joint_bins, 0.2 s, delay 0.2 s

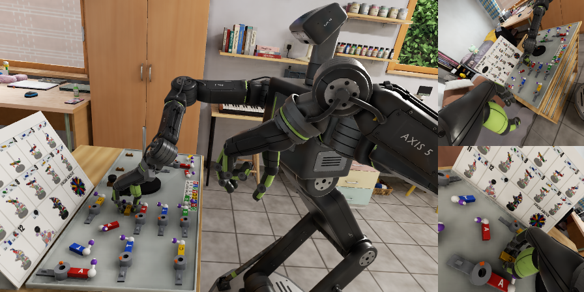R joints 88 16 -115 87 49 -69 106, 554 -58 21, 0 0 -100, 96 -29 0, 13, tips 14 29 125, 24 56 126, 6 57 126, -10 40 66, -21 39 60. L joints 99 88 -70 117 112 -79 -12, 364 328 310, 0 0 -100, -70 71 -1, 31, tips 15 -24 125, 24 -70 126, 6 -70 125, -10 -40 66, -21 -39 59. Torso joints 386. Base. Camera 558 697 547, -32 -87 -37, -95 30 11

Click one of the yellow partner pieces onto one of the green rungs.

129 128 128 129 129 127 128 0 128 128 128 128 128 128 128 127 128 128 128 126 129 128 126 128 128 128 128 128 128 128 82 128 128 128 128 128 128 128 128 128 128 128 128 128 128 128 128 128 128 128
